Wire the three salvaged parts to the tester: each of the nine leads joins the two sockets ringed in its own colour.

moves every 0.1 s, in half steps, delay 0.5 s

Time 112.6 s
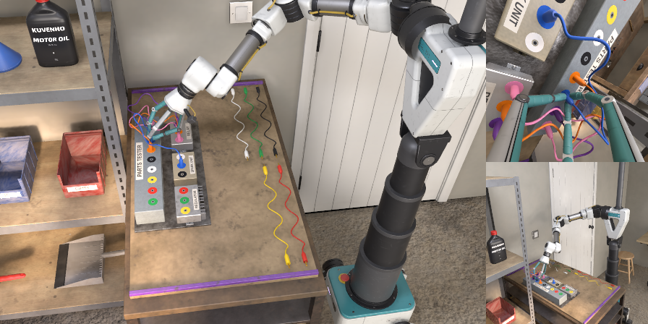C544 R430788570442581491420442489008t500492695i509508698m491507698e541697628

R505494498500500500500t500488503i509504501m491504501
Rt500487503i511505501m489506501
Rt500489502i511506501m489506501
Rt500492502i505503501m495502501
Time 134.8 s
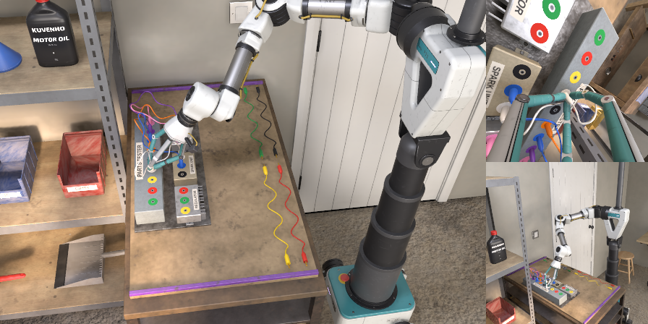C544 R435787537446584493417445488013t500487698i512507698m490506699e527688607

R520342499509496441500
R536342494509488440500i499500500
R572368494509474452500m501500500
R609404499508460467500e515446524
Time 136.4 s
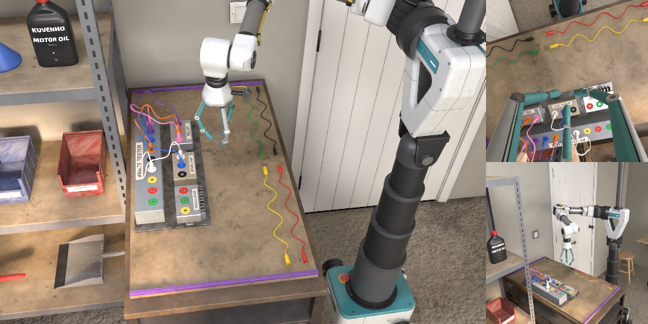C544 R493763539503600507452508413032t500478700i519511700m481511700e530666613

R570592502511462500500
R537580503506476500500
R514550503503488499500
R506524502m499500500
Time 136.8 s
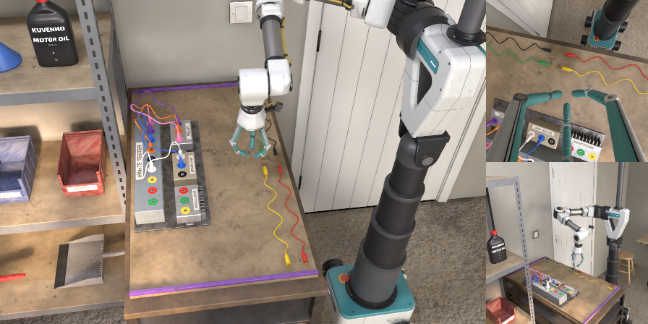C544 R516777539500598520495520402020t500483699i514508699m486508699e527672608

R502506501500498500500
R503498499
hold
hold
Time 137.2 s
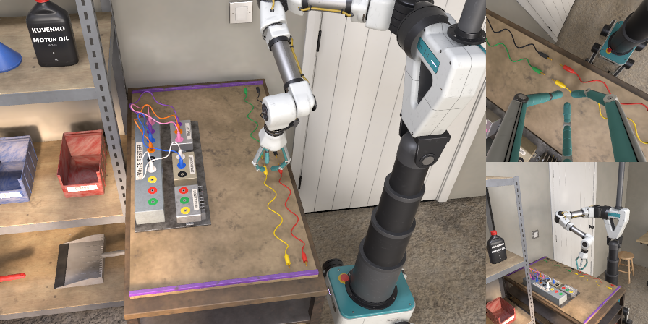C544 R524792540497597525513526404021t500483699i515509699m486508699e526680603

hold
R497524526
R495548549e515518540
R496556552
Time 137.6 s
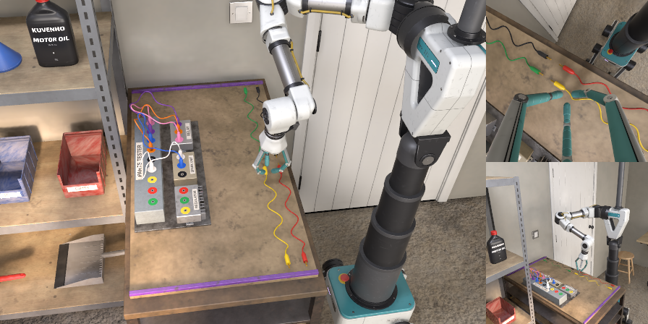C544 R524793540496597525514525404021t500483699i515509699m485508700e526681603

R498546533
R500530513
R501518503504500501500
R502514501520500503500
R503516503535500504500
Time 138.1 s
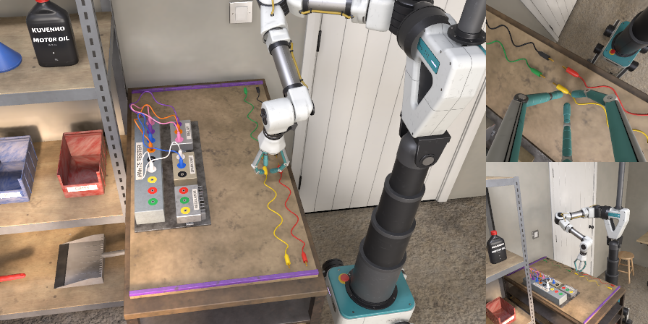C544 R523799546497597525514525404021t500483699i515509699m485508700e527683608

R504514501533502503500
Rt500499500i498499500m502499500
R504506506i496499500m503498500
R502506511502500501500
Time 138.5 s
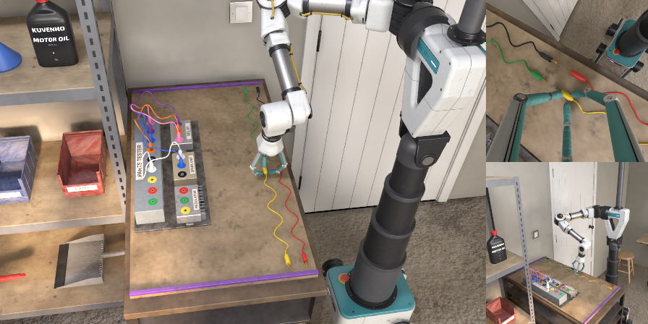C544 R523802549496596528514529405022t500483699i515509699m485508700e527685606

R502504511i497499501m503499501
Ri502502501m499502501
Rt500505499i496498499m504499499
Rt500510497i490495496m511495496
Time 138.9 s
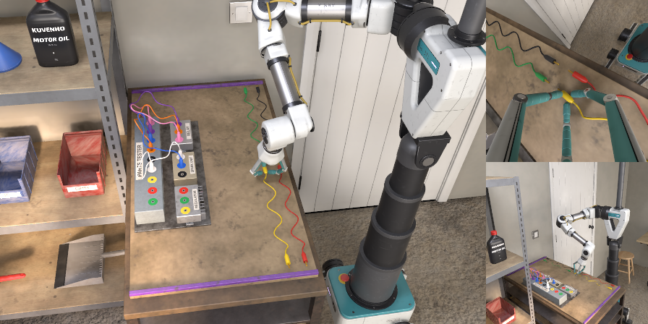C544 R523803549494591542512542410019t500482699i513507699m487506699e524687596

Rt500514496i484491494m516491494
Rt500512496m515492494
R503498499t500513496i483491493m516491493
R503490499i483490493m517491493
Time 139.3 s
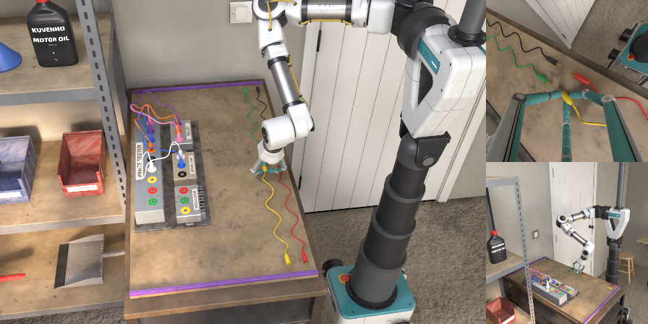C544 R523803550494591542512542410016t500482699i511506698m489506699e524687597

R503472499498502499500
R501446498496506501500
R486418486489518500500t500510497i482491492m517492492e507448534
R461398467481534499500e509436539
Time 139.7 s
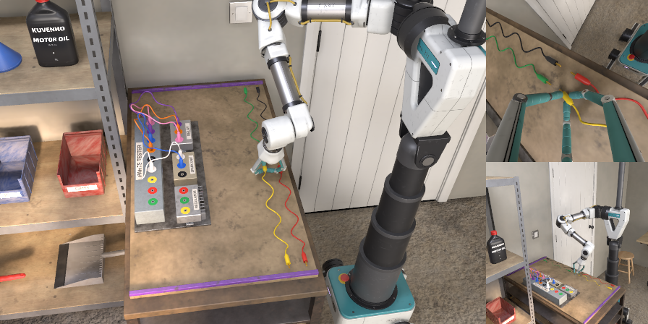C544 R523803551494591542512542410012t500484698i510505698m491505698e524687597

R432398441470552500500
R412416421463568503500t500508497i481491492m517494493
R402436411456578510500
R405450410454584515500e508496524
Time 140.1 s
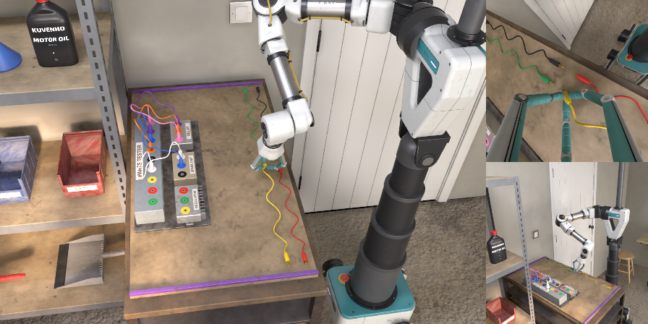C544 R522796550496592540509540409009t500488697i510504698m491503698e525683600

R410458414456584522500
R416464416458584527500
R418468417461584532500t500508498m518495493
R416476416465586536500
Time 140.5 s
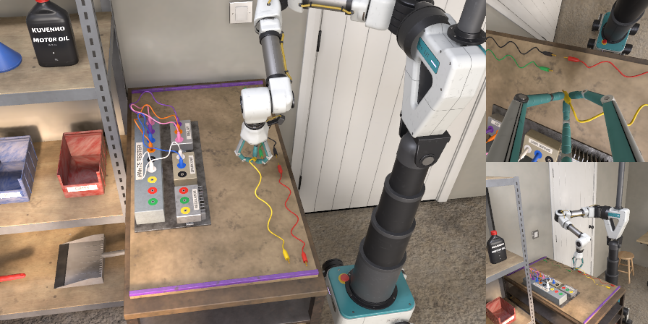C544 R509782538505598520475521406008t500488697i510505698m492503698e526676605

R410484414470584540500
R402492413477580540500t500511497i482490493m517491493
R402508418482570538500e479546422
R406524425488556534500e482548415
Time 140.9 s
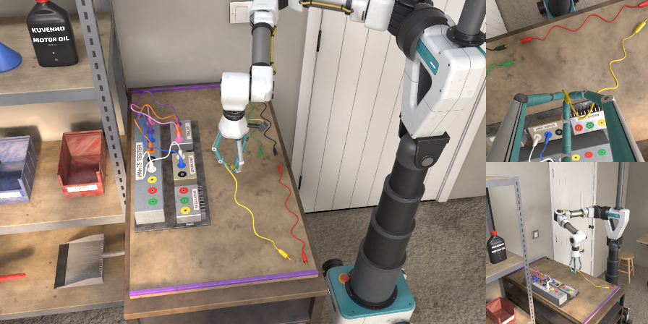C544 R493776521494600495430492429008t500488697i510505698m492503698e527677608

R424542445493538525500t500512496i481490492
R450554467497522514500
R475548487
hold
